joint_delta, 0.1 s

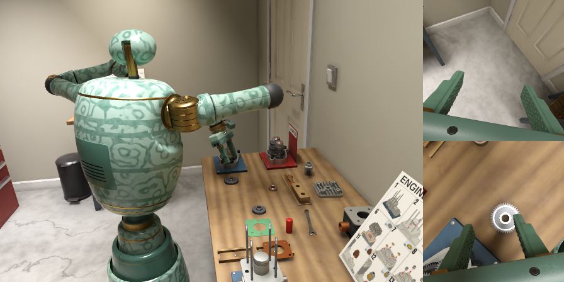R joints 106 38 -115 133 118 -117 40, 348 -225 106, 4 -40 -91, -100 -8 -1, 54. L joints 46 96 -23 126 -123 72 16, 482 413 307, 70 -3 -72, -4 -100 -1, 79. Torso joints 297. Base. Camera -711 -937 691, 74 56 -37, 59 -81 -6

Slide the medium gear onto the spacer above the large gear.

R454498465502440508532500 B500500500
